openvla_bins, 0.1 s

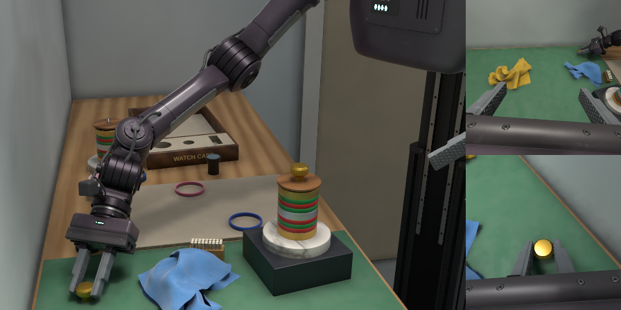R -242 220 970, -20 88 -43, -96 -10 25, 29. L 248 26 645, -84 51 18, -1 -36 93, 110. Base. Camera 587, 0 -93 -37

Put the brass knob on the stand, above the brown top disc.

127 120 125 128 128 128 53 128 128 128 128 128 128 255 128 128 128
